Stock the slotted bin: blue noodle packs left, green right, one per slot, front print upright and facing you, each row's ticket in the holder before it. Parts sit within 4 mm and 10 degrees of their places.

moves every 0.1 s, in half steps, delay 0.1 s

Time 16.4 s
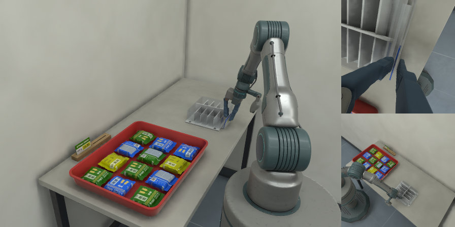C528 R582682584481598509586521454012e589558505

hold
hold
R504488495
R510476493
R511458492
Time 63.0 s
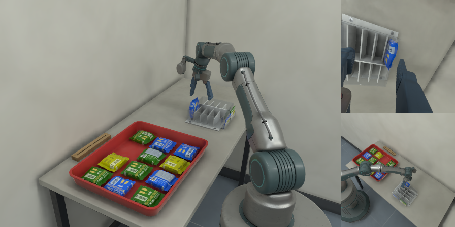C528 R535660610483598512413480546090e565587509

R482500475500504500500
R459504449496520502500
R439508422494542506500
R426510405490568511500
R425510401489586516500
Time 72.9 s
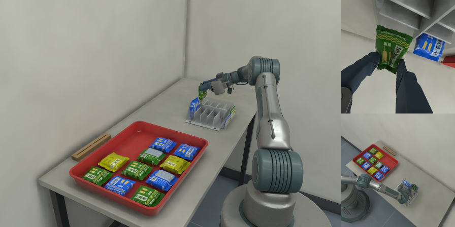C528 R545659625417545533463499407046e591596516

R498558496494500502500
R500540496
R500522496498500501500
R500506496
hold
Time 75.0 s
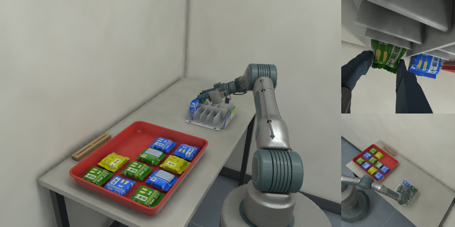C528 R544671624417546532462495408059e591601518

hold
hold
R497500490502500499512
R496500484
R497498486
hold
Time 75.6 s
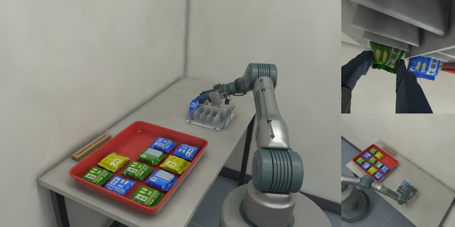C528 R544671622417546532462496408059e591598517

hold
hold
hold
hold
hold
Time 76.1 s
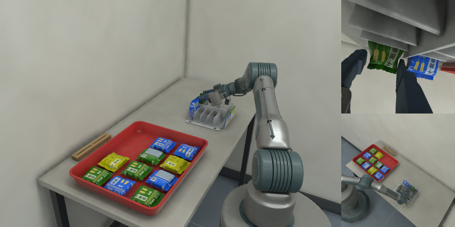C528 R544671622417546532462496407071e591599517

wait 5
R501498497500500500511
hold
hold
hold
R500494496
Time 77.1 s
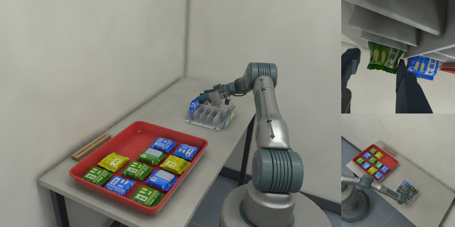C528 R544671622417546532462496407082e591599517

R506488490
R516482483
R532472479
R543462478
R541448483
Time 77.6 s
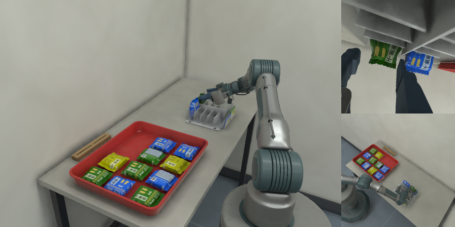C528 R550666619417546532462496408082e593593514

R529442487
R518444491
R508450494
R503470496
hold
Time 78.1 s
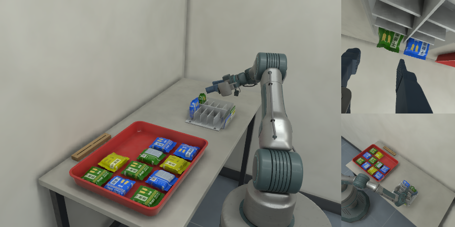C528 R554654617417546532462496408082e595587510

hold
hold
hold
hold
R500492496
R500478496e500490504
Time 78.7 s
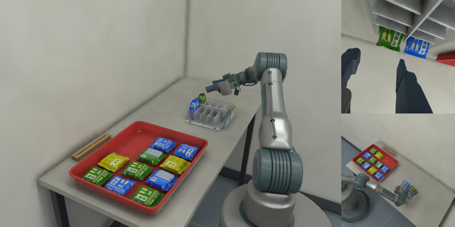C528 R554654617417546532462496407082e595587510

R501462497e500474504
R501452497e500464504
R501456497e501466506
R499466498e501474506
hold
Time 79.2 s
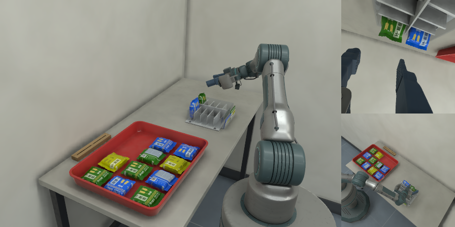C528 R554645617417546532462496407082e595577510

R500496496
hold
hold
hold
R494498489500500500508
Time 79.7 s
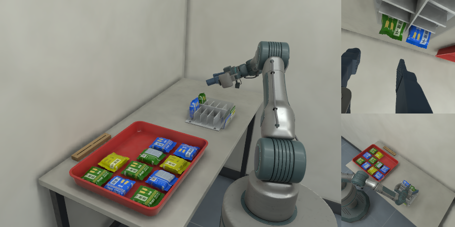C528 R554645617417546532462496407082e595577510

R485500476
R463504447498498496500
R445508421495498491500
R428514397492498484500
R424516388487498475500
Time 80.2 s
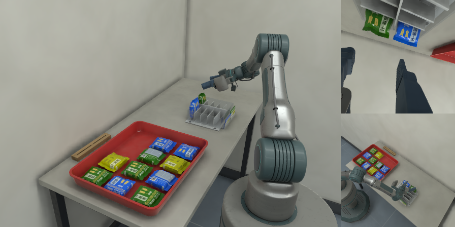C528 R543647603419551530463495407090e589565502

R422518385483496466500
R421518386480496461500
R421518385477496460500
R422518385477496458500
R423518387478496457500
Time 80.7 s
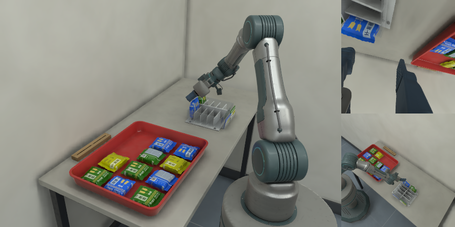C528 R522653574440578517462491408090e573549485

R421518387478498457500
R422518387479498457500
R423518388479498457500
R423518388479498457500
R424518388480498459500
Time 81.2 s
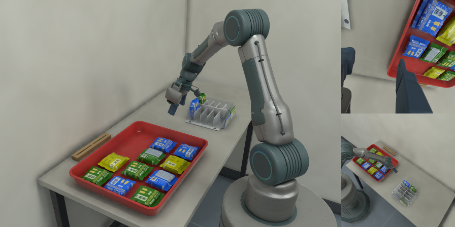C528 R501659545474597500459489409090e556545474

R424518388480498459500
R425518387480498458500
R423518388480500457500
R422518389481500458500
R422518389481500460500
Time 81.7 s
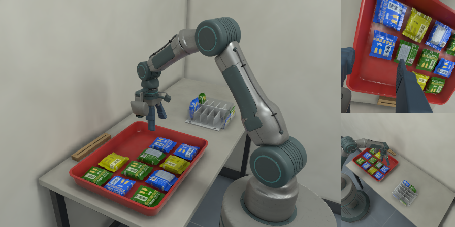C528 R481664517512598483456490411090e533554470

R423518388482498462500
R423520388486498469500
R425524391489500476500
R439530402491500486500
R454538420
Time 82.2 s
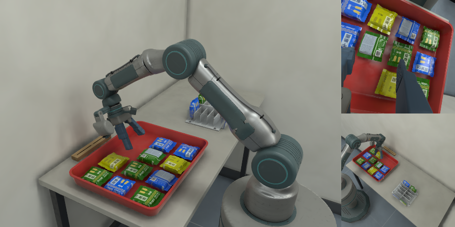C528 R461670489537589474455493411090e511569464

R477532451
R495522480
R505510498498502501500
hold
hold
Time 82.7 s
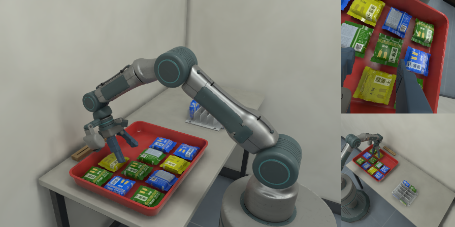C528 R458676483537589472454492412090e508572462

hold
R502498499
hold
R503500501
hold
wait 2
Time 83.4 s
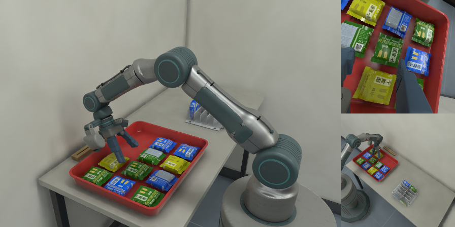C528 R459676483537589472454491412090e508572462

R498518492503502507500
R497538484506504513500
R507554477503504505500
R516558477497500495500
R516546483496500493500
